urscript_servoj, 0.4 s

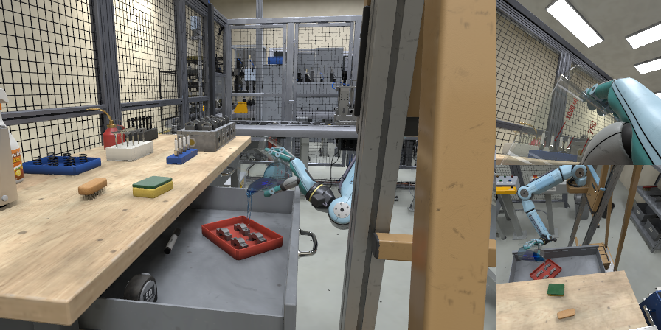R joints -8 105 32 97 -67 -100 -14, 543 404 186, 27 95 -13, 36 2 93, 96, tips 16 -16 122, 20 108 123, 3 105 125, -13 104 122, -28 102 104. Torso joints 842. Camera -429 310 420, 96 15 -21, 16 -99 0
servoj([-0.1370, 1.8367, 0.5540, 1.6984, -1.1731, -1.7442, -0.2507])
rq_move(0)
set_thumb([0.016, -0.016, 0.122])
set_index([0.020, 0.108, 0.123])
set_middle([0.003, 0.105, 0.125])
set_ring([-0.013, 0.104, 0.122])
set_little([-0.028, 0.102, 0.104])
set_torso([0.842])

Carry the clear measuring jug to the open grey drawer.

servoj([-0.1483, 1.8267, 0.5424, 1.6985, -1.1836, -1.7497, -0.2946])
rq_move(8)
set_thumb([0.016, 0.038, 0.125])
set_index([0.020, 0.079, 0.129])
set_middle([0.004, 0.091, 0.126])
set_ring([-0.013, 0.099, 0.123])
set_little([-0.028, 0.100, 0.104])
